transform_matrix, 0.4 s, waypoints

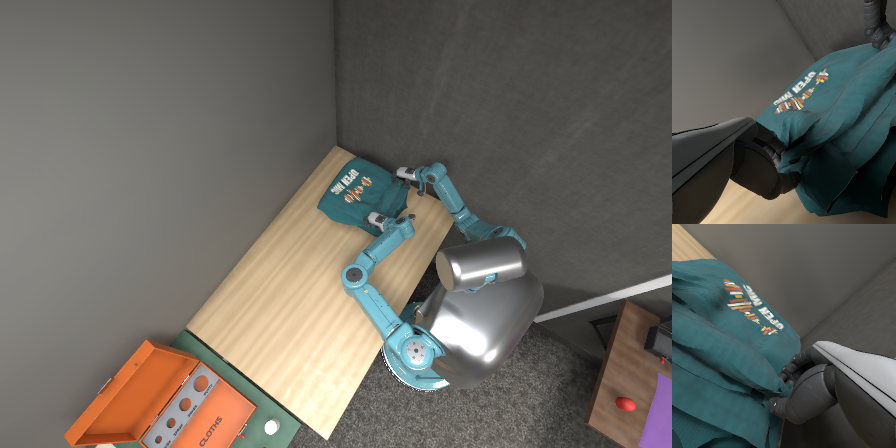R 576 -340 68, 13 1 -99, 99 11 13, 21, tips 15 32 124, 21 70 125, 4 66 125. L 521 -96 68, 13 1 -99, -99 -11 -13, 16, tips 15 -34 124, 21 -68 125, 4 -63 125. Base. Camera 206 435 1385, 30 -29 -91, -72 -69 -2
right matrix: -0.112 0.986 0.128 0.576 0.994 0.111 0.015 -0.340 0.000 0.128 -0.992 0.068; gripper: 0.021; thumb: 0.015 0.032 0.124; index: 0.021 0.070 0.125; middle: 0.004 0.066 0.125
left matrix: 0.112 -0.985 0.131 0.521 -0.994 -0.111 0.014 -0.096 0.001 -0.131 -0.991 0.068; gripper: 0.016; thumb: 0.015 -0.034 0.124; index: 0.021 -0.068 0.125; middle: 0.004 -0.063 0.125
base: 0.000 0.000 0.000

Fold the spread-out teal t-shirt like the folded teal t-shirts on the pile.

right matrix: -0.112 0.993 -0.035 0.536 0.994 0.112 -0.003 -0.349 0.001 -0.035 -0.999 0.066; thumb: 0.015 0.031 0.124; index: 0.021 0.071 0.125; middle: 0.004 0.065 0.125
left matrix: 0.113 -0.993 -0.034 0.480 -0.994 -0.113 -0.002 -0.104 -0.002 0.034 -0.999 0.066; gripper: 0.017; thumb: 0.016 -0.034 0.124; middle: 0.004 -0.064 0.125
